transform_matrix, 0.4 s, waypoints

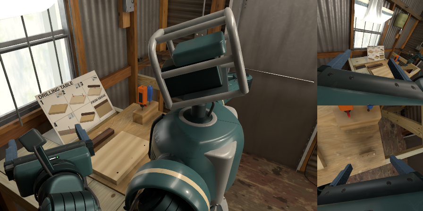R 232 -582 1077, 14 -28 -95, -23 -94 24, 110. L 292 251 1405, 73 -68 -7, -68 -73 -1, 110. Base. Camera -23 541 1702, 25 -83 -50, -95 -30 3
right matrix: 0.963 -0.231 0.140 0.232 -0.185 -0.942 -0.280 -0.582 0.196 0.244 -0.950 1.077; gripper: 0.110
left matrix: 0.043 -0.679 0.733 0.292 -0.057 -0.734 -0.677 0.251 0.997 -0.013 -0.070 1.405; gripper: 0.110
base: 0.000 0.000 0.000

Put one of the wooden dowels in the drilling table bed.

right matrix: 0.969 -0.224 0.106 0.233 -0.199 -0.957 -0.210 -0.580 0.149 0.182 -0.972 1.049; gripper: 0.057
